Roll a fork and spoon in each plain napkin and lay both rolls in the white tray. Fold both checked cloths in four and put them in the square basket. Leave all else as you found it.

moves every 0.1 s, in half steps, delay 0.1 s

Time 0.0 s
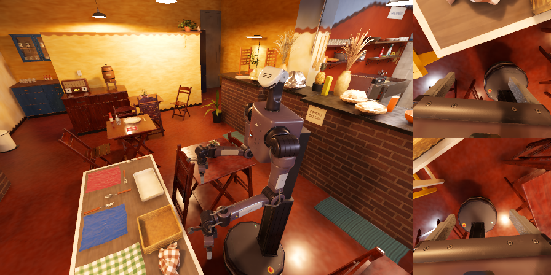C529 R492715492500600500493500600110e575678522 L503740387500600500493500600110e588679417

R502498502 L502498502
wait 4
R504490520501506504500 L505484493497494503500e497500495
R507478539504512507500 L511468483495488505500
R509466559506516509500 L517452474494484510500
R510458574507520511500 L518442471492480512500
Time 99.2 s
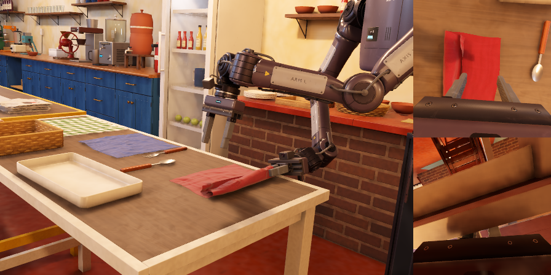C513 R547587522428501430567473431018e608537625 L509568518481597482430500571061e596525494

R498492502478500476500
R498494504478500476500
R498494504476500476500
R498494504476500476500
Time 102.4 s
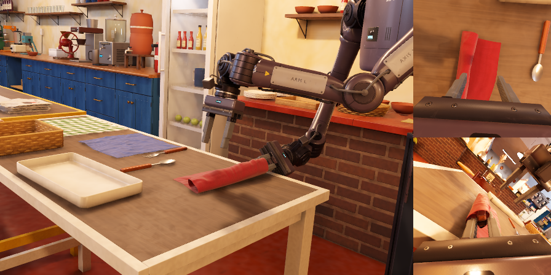C513 R540585529429502430449430550018e623538630 L509568518481597482430500571061e596525494

R498500502474502478500
R500502504474502478500
R500502504476500478500
R500502502476500476500
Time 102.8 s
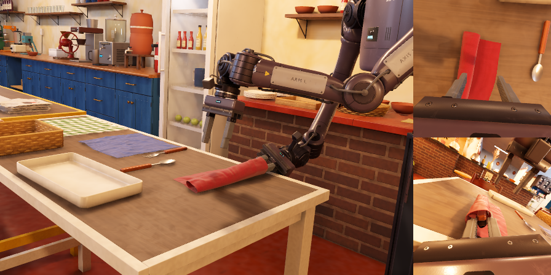C513 R539586530428501430439451562018e625539629 L509568518481597482430500571061e596525494

R498502502476500476500
R498504502476500478500
R500506502478500478500
R500504502478500478500
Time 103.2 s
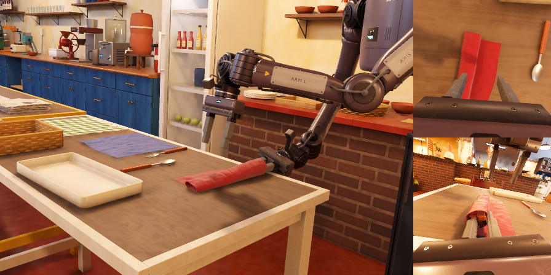C513 R538587530428500430432475569018e627540627 L509568518481597482430500571061e596525494

R500504502476498476500
R498504502478500478500
R500502500487500487500
hold
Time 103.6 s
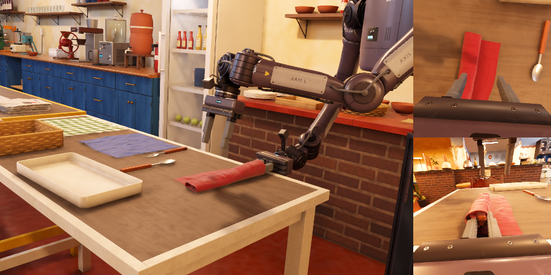C513 R538588531428500430430499572018e629540626 L509568518481597482430500571061e596525494

hold
R502496500491500489500
R502494500480500478500
R500492502476500476500
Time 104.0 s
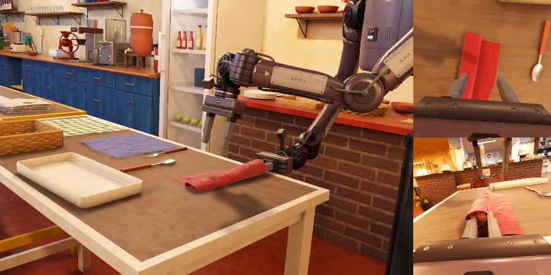C513 R538587531429500430430508571018e630540626 L509568518481597482430500571061e596525494

R500492502476500476500
R498492502476500476500
R498492502478500476500
R498494504478500478500
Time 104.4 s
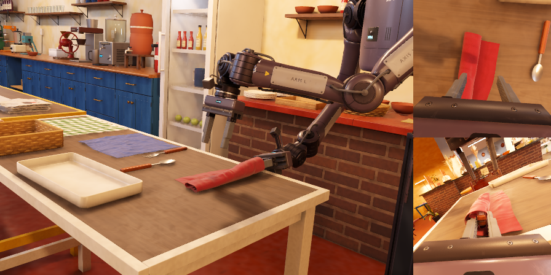C513 R537586531428501430434534568018e632541625 L509568518481597482430500571061e596525494

R500494504476500478500e500500498
R500494502476500476500
R498494502478500476500
R498494502478500476500
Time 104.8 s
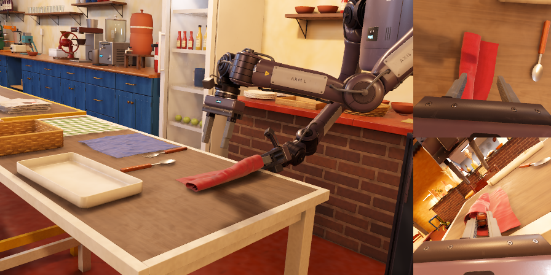C513 R536585532429501430443556559018e633541625 L509568518481597482430500571061e596525494

R498496502478500476500
R498496504478500476500
R498496504476502476500
R498496504476502474500
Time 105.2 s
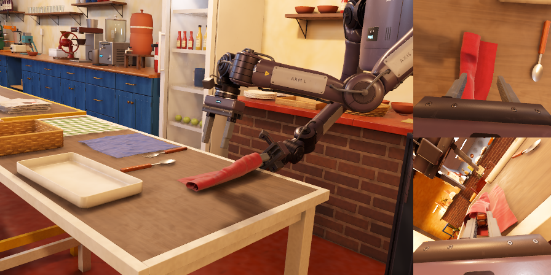C513 R535585533429502430455576548018e635541624 L509568518481597482430500571061e596525494

R498498504478500474500
R498498504478500476500
R498498504476502478500
R498498502476502476500
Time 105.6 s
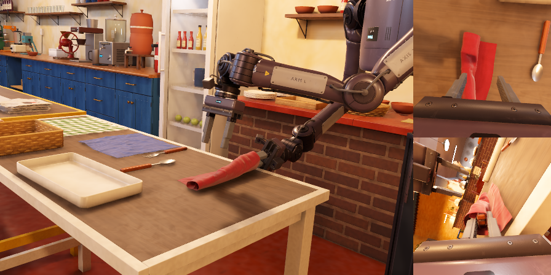C513 R534584534429504430470589535018e637541622 L509568518481597482430500571061e596525494

R498498504478500476500
R500498504478500476500
R498500504476502476500
R498502502476502478500
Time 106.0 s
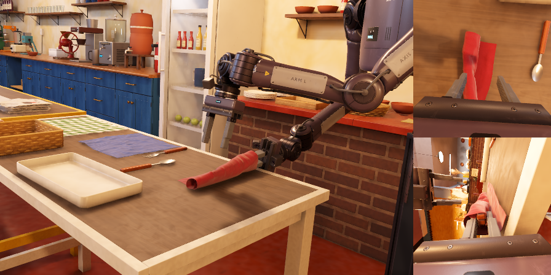C513 R534584535429504430490598516018e639541621 L509568518481597482430500571061e596525494

R498500504478500478500
R498498504476502476500
R498496502476502476500
R498496504476502478500
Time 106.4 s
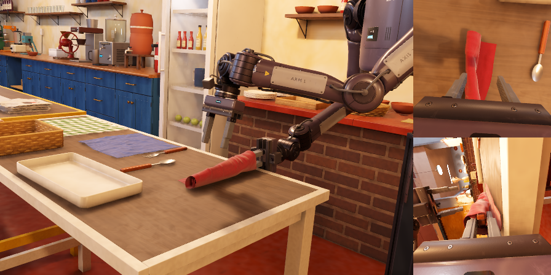C513 R533585536429504430509600497018e640542618 L509568518481597482430500571061e596525494

R498496504476500478500
R498498504476500478500
R498496504476502478500
R498496504476502478500
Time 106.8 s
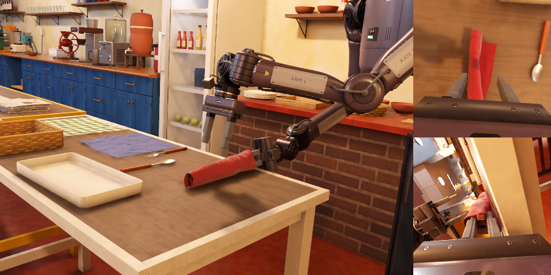C513 R532584537429503430525594479018e641542616 L509568518481597482430500571061e596525494

R498498502476500478500
R498500504476500478500
R498498504476502478500e497502494
R498498504476502478500
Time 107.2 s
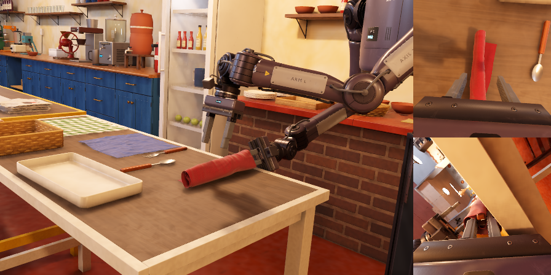C513 R531584538429503430541583461018e642543613 L509568518481597482430500571061e596525494

R498500504476500478500
R498500504474500478500
R498500504474500478500
R498500502476500478500
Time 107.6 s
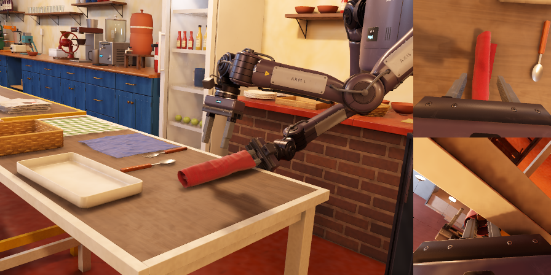C513 R530585539429501430554565446018e641543611 L509568518481597482430500571061e596525494

R498502502476500478500
R498502504476502478500
R500500502476500478500
R500502502476500476500
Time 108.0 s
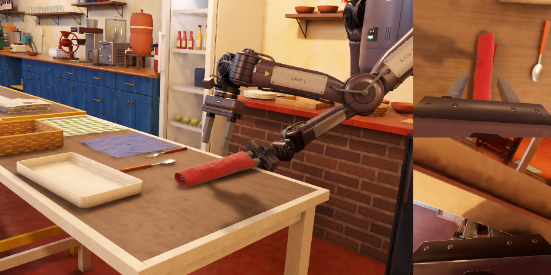C513 R529585539428500430563543436018e641543608 L509568518481597482430500571061e596525494

R498504504476500476500
R498504502476500478500
R500504502476500478500
R500504502476500476500
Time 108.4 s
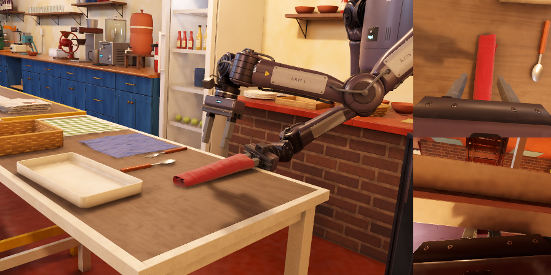C513 R528586540429500430569518430018e640544605 L509568518481597482430500571061e596525494

R500504500478500478500e494502473
R500502500487500487500
R502500500
hold
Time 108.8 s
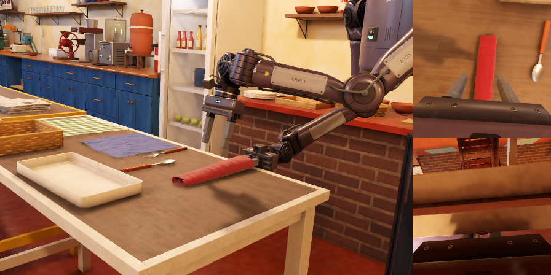C513 R528587540429500430570500429018e640544601 L510568518481597482430500571061e596525494

hold
L507506509502500498503
L515516517502500496506
L522524526504500496500
L525530532504500496510
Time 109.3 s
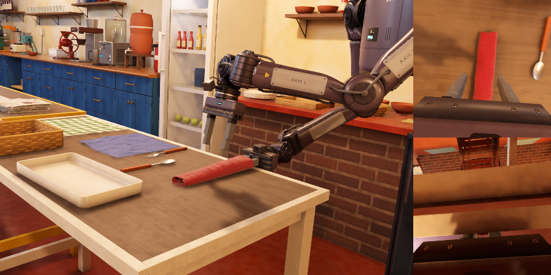C513 R528587540429500430570500429018e640544601 L511570520483597483430500571061e597525495

L525532536506500495500
L525534534506500495500
L520532526
L515532517502500498500
